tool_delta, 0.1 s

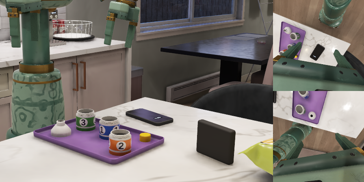R -280 156 1163, -1 100 1, -17 1 -98, 110. L -54 197 1433, -18 98 -11, 51 19 84, 110. Camera 421, 0 24 97, 100 -2 0

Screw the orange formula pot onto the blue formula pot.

R539505531498500460500 L483502509514505488500
